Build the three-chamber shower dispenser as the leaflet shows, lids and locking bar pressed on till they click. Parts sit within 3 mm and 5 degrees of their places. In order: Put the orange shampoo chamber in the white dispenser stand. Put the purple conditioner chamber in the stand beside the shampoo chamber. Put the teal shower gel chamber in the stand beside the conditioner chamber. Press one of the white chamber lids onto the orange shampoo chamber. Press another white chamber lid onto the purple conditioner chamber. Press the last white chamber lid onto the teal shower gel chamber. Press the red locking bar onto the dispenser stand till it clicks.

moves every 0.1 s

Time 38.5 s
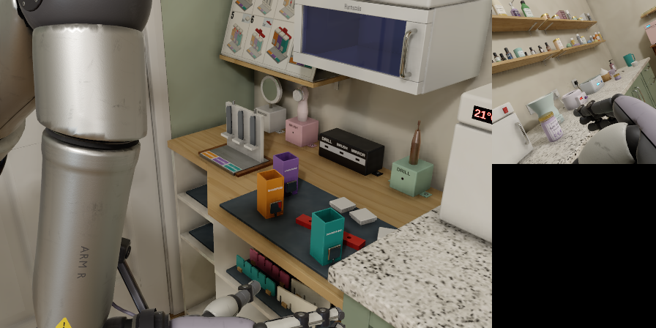C525 R508577342571514569570481431081t513490603i518589604m503590605r489590602e470507345

R499499501
Rm500499500
Ri498500500m500484499r500491501
Ri496500500m500463488r500464495
Ri496500500m501453468r502447473
Ri497500500m502465463r502458456
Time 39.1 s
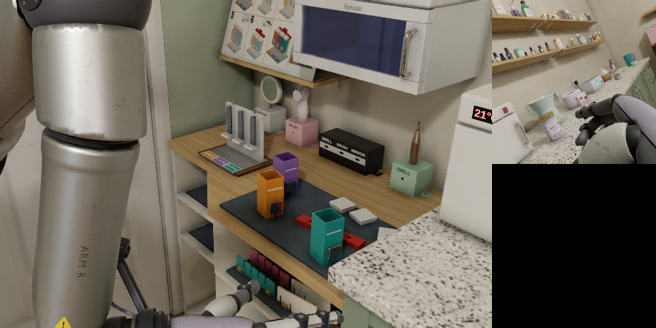C525 R508577342571514569570481431064t513490603i514589604m504544584r490542587e470507345

Rm501485474
Rr501496482
Rm500499495r500499494
Rm500500496r500500496
B500500502
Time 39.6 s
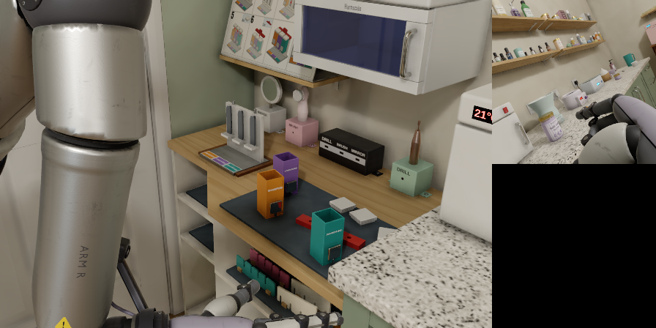C525 R508577343571514569570481431061t513489603i513589604m505537563r491533557e470507345

Rr500501498 B502500507
B504499515
B506499523
R501500502 B507498531
B509498539
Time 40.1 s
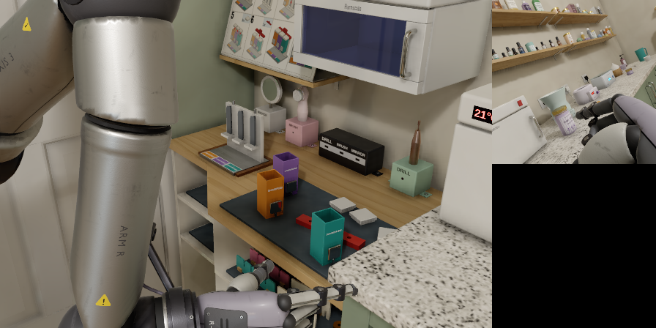C525 R513577353566514574575481437061t513489603i513589604m505537563r491534556e475507351

B511498546
B513498553
B515498559
B516498565
B517498570
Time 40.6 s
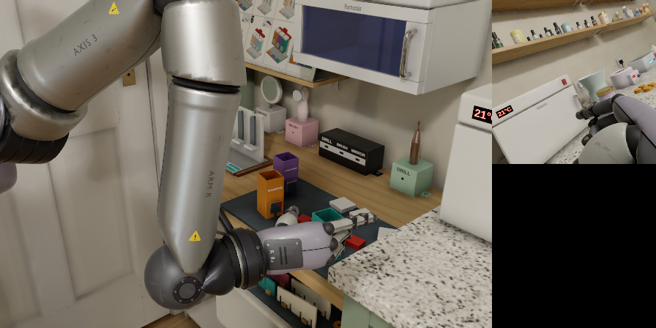C525 R524577386549514586587481454061t513489603i513589604m505537563r491534556e486507374

B518497575
B520497579
B521497582
B521497585
B521497587
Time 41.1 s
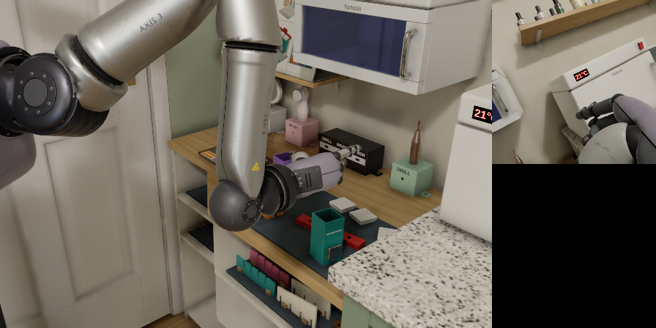C525 R528577433523514596596481480061t513489603i513589604m505537563r491534556e495507411

B522497588
B522497589
B522497589
B521497588
B521497587
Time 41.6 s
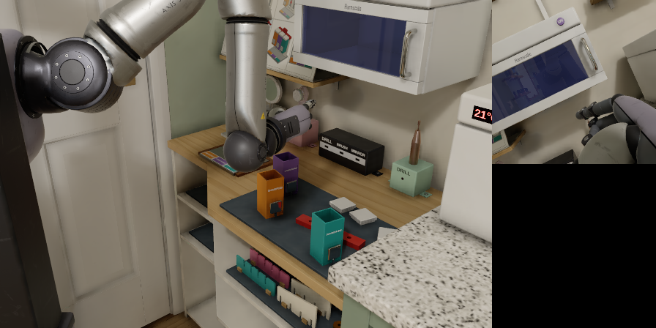C525 R516577484491514599598481511061t513489603i513589604m505537563r491534556e492507452

B521498584
B520498581
B519497577
B518497574
B517497569
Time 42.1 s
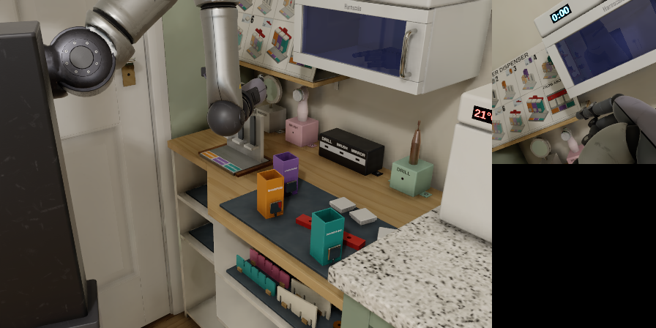C525 R493577524464514592591481538061t513489603i513589604m505537563r491534556e478507487

B515498563
B514498556
R499499499 B513498550
B511498543
B508499536
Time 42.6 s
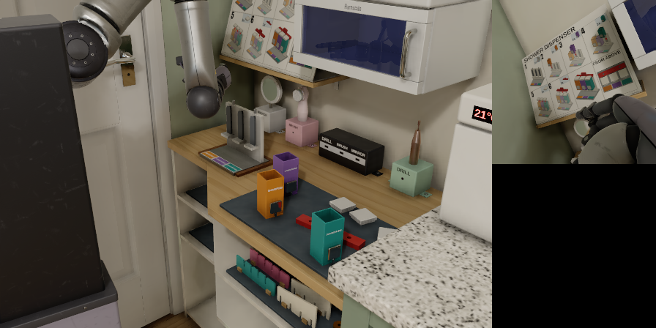C525 R472577547448514584582481554061t513489603i513589604m505537563r491534556e463507509

B507499529
B505499521
B503499513
hold
hold
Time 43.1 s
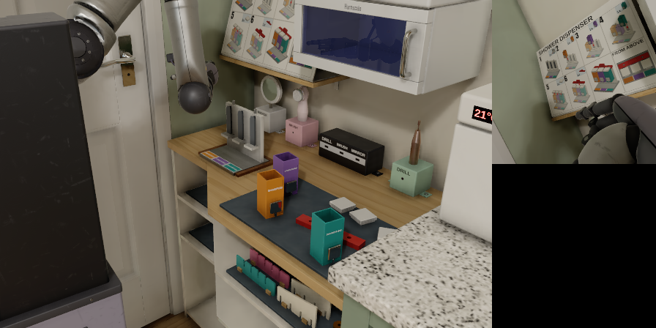C525 R465577552444514581579481558061t513489603i513589604m505537563r491534556e457507515

hold
hold
hold
R499500500
R499505500e500506500
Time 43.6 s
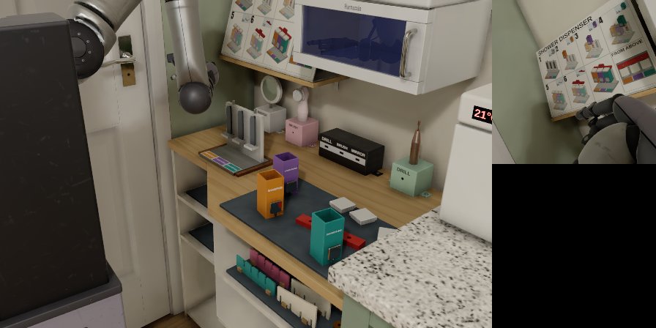C525 R465577552444514581579481558061t513489603i513589604m505537563r491534556e457507515

R499512499e500513500
R499518500e500519500
R499518500e500519500
hold
hold
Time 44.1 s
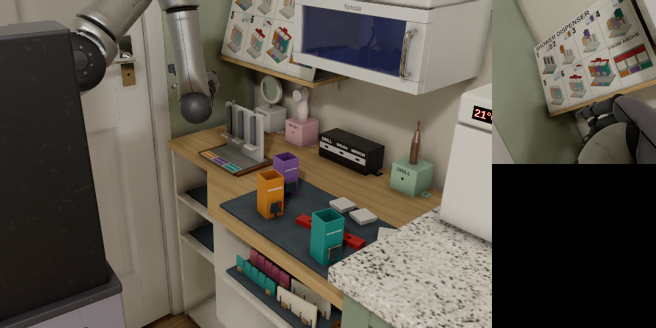C525 R465583552444514581579481558061t513489603i513589604m505537563r491534556e457513515

hold
hold
R500500498t500501500
R505502493497501499500t500509501i500492501
R512505484494502498500t500513501i500489501
R523509472489504497500t500508501i500492501
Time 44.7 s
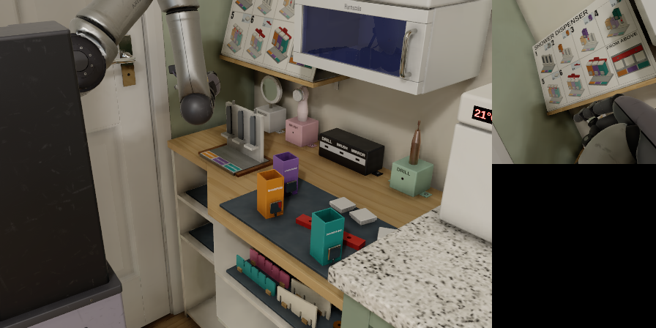C525 R467584551444516581579482558049t513497604i513581605m505537563r491534556e457513515

R532513462486505495500t500506500i500494500
R540516454483507494500t500505501i500494501
R543517449481507494500t501521499i501479499m501500498r500500498
R545518447480508494500t500508500i500493500m500500499r500500499
R546518446479508494500t501519497i501482497m500500498r500500498
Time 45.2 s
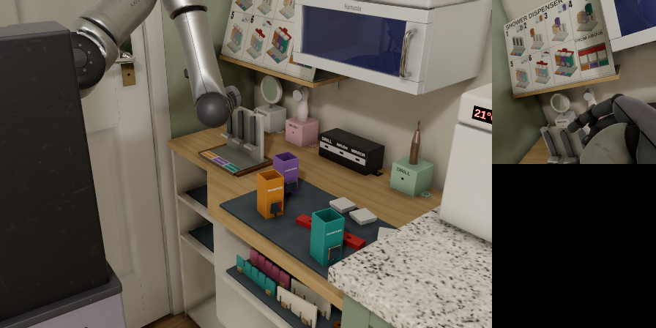C525 R481590534452537580583489555024t513514605i513564605m505537562r491534554e459518518

R546518446479508493500t499490500i499511500m500500501r500500501
R546518446479507493500
R546518447479507493500
R546518447479508493500
R544518449479508493500
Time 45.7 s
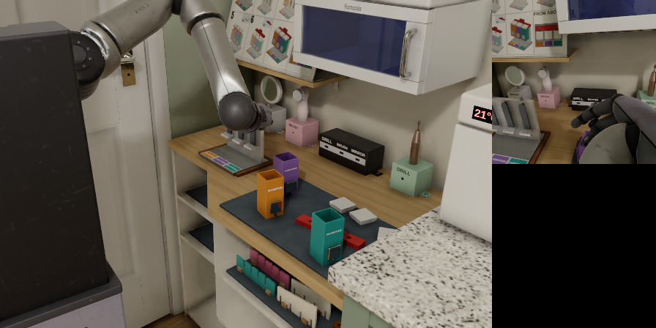C525 R499598513464561570587496549038t512505605i512574605m505537562r491534555e466529518

R541517452481507494500
R534514460484506495500
R526510470488505496500
R516506481
hold
